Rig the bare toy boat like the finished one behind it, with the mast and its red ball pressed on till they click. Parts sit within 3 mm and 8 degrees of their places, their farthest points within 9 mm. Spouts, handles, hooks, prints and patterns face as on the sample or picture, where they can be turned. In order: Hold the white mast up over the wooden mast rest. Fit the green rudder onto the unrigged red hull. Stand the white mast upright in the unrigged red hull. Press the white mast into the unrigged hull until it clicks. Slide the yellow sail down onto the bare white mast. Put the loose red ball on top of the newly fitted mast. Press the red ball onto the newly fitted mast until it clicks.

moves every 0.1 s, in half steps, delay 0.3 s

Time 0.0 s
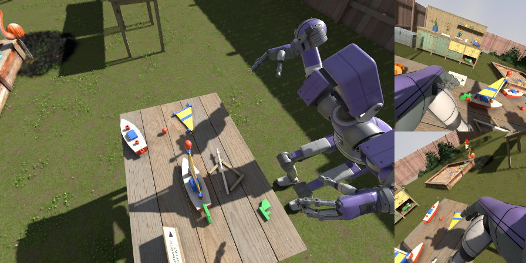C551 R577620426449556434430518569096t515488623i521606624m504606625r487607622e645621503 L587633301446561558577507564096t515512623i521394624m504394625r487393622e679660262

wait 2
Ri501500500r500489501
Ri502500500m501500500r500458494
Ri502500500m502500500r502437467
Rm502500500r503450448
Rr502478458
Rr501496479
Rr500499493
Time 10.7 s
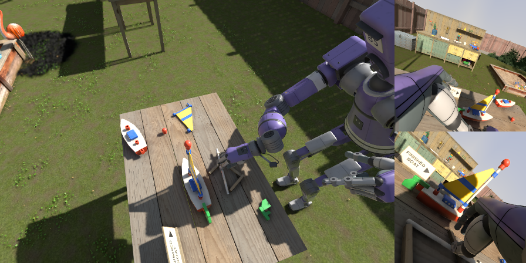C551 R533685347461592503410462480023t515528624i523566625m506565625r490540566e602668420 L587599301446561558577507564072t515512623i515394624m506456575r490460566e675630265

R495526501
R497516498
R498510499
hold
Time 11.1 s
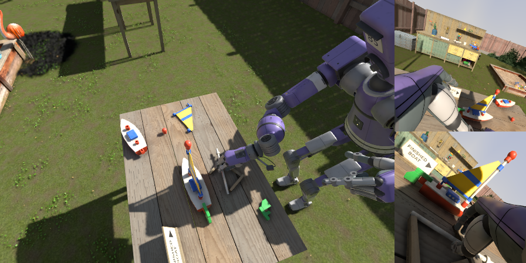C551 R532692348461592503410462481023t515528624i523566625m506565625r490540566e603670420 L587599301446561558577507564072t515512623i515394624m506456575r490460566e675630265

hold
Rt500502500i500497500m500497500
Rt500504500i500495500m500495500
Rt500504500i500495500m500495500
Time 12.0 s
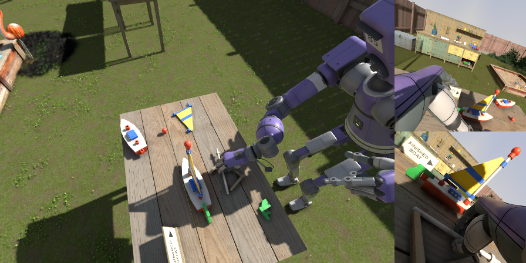C551 R532694348461592503410462481014t515532624i524561625m506561626r490540566e604670420 L587599301446561558577507564072t515512623i515394624m506456575r490460566e675630265

Rt500503499i500498499m500498499
Rt501509497i499498499m500497498r500500498
Rt501513496i498496498m500495498r500500497
Rt501511496r500500497
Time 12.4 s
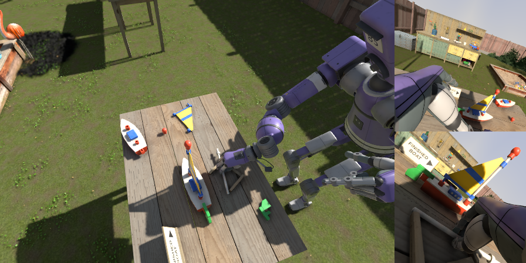C551 R532694348461592503410462481007t515534625i524555626m506555626r490540566e604670420 L587599301446561558577507564072t515512623i515394624m506456575r490460566e675630265

Rt501512496i499493497m500493497r500500497
Ri499493498r500500497
Ri499494498r500500497
R500498500 L500502500t500497501i500502501
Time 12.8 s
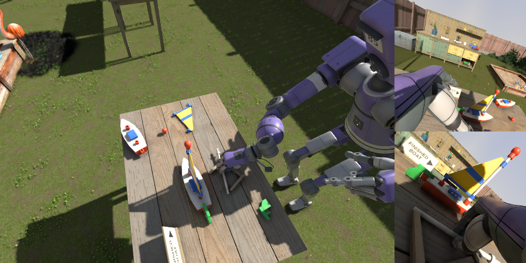C551 R532694348461592503410462481005t515535624i523555626m506556625r490540563e604670420 L587599301446561558577507564072t515512623i515394624m506456575r490460566e675630265

R500490500m499494498r500501497 L497508501497504501500t500492501i500508501
R500478500 L494516499495510501500t500489501i500512501
R501460503496496500500e486488512 L489530498490520501500t500489500i500511500
R505448508492492498500r500501498e485488526 L484542500486528501500t500490500i500507499
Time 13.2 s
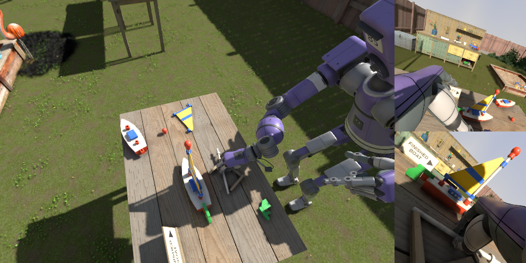C551 R532694348461592503410462481005t515535624i524555625m507555625r490540560e604670420 L587599301446561558577507564072t515512623i515395624m506456575r490460566e675630265

R515446521485486498500e492500549 L480550502484532500500t500495500i500502499
R525454531480482498500e500512570 L478554501482534499500t500496500i500503500
R531464542479478497500 L478556501482534499500t500489500i500511500m500500498r500500498
R532470540479480497500 L477556500482534499500t500499500i500502500m500500499r499500500
